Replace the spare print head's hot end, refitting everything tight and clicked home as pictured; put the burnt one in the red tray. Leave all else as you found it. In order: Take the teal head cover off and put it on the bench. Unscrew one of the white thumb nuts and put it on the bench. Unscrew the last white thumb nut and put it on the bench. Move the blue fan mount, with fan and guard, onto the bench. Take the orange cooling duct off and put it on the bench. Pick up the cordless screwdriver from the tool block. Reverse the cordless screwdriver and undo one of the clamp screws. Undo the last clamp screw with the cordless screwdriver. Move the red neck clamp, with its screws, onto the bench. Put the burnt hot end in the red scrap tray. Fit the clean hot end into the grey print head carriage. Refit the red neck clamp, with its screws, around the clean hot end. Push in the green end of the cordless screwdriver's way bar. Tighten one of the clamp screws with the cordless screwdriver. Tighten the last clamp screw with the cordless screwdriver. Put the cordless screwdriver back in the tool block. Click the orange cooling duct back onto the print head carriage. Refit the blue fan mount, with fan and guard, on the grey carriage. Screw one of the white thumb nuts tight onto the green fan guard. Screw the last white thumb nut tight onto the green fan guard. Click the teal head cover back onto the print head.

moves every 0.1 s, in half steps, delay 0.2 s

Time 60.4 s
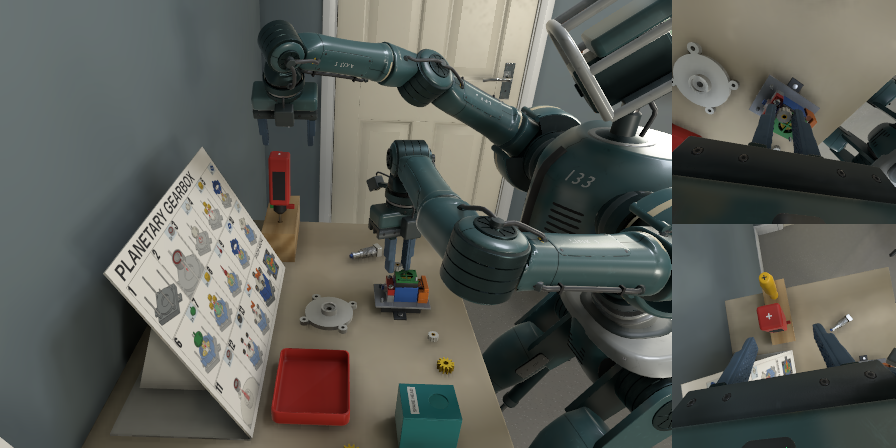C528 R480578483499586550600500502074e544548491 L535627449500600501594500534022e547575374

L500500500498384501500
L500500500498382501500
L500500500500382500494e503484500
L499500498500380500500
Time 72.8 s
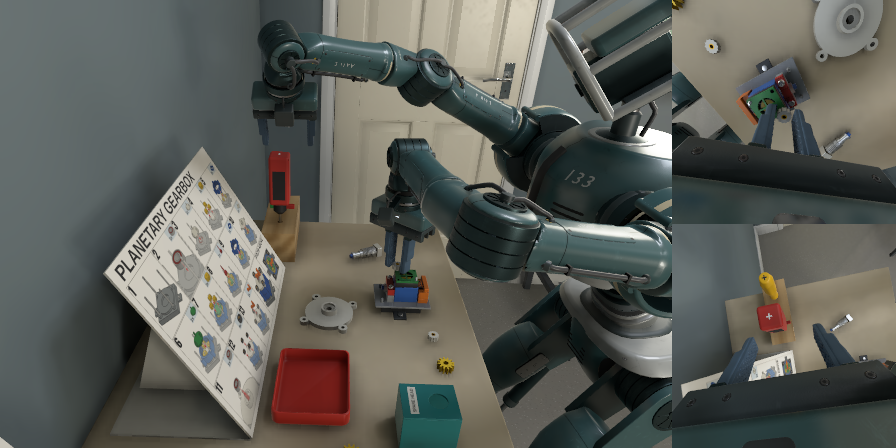C528 R480578483499586550600500502074e544548491 L535627449500600500433500574023e548568375

L500500500499618498500e499508498
L500500500500618500500
L501500502500618500500
L500500500500618500500
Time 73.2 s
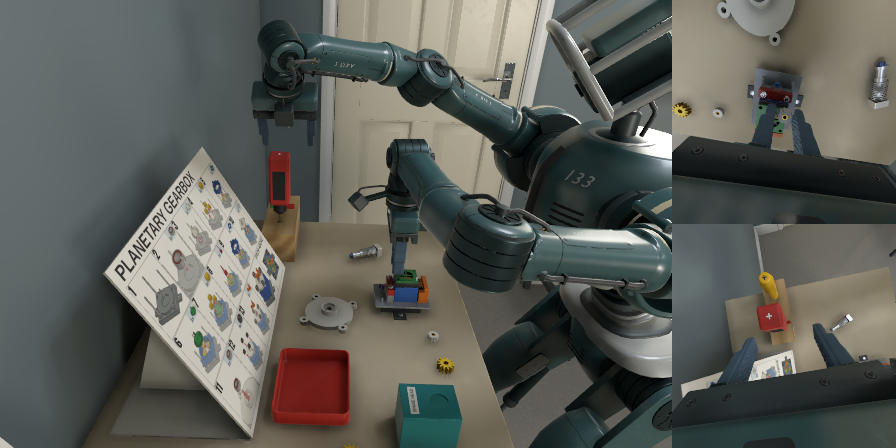C528 R480578483499586550600500502074e544548491 L535627449500600500515500599023e547572374

L500500500500616500500
L500500500500610500500
L500500500499568498500
L500500500499524498500
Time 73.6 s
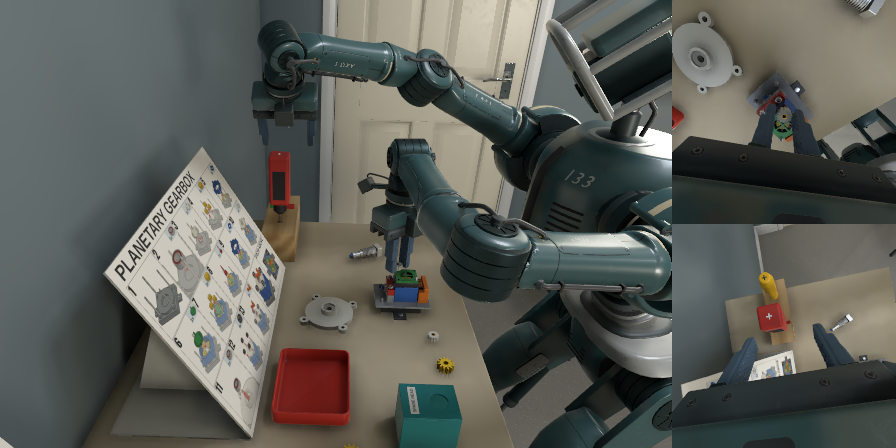C528 R480578483499586550600500502074e544548491 L535627449500600501586500551023e547575374

L500500500500504500500
hold
L500500500500492500491
L500500500500450500500
